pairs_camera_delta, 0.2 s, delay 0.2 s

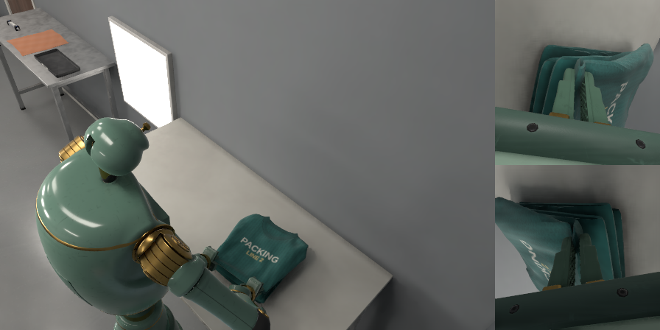R 47 491 1546, 39 18 90, -47 88 3, 8. L -137 390 1645, 28 11 95, 48 -88 -4, 8. Base. Camera 1496, 5 -73 -68

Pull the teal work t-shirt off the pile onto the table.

R: position x=+2 y=-3 z=+1 rotation rx=-0.1 ry=+0.0 rz=+0.0 grip=+28 | L: position x=+2 y=-3 z=+1 grip=+26 | base forward=+0 left=+0 turn_left=+0.0
